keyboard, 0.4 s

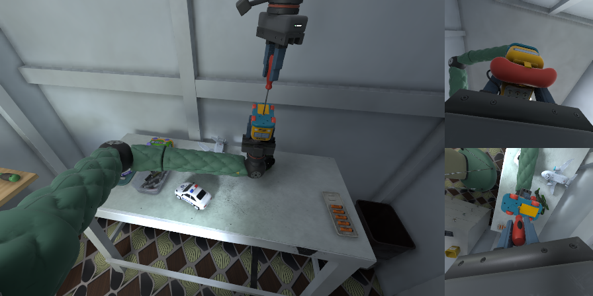R 121 143 466, -2 100 2, -36 -2 93, 22. L 123 293 489, 0 -100 -1, -99 0 16, 57. Base. Head 9 39. Camera 689, 0 64 77, 100 0 0

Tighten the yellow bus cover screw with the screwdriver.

R> d1 r5 i1 q35 l1 x21 L> w1 x10
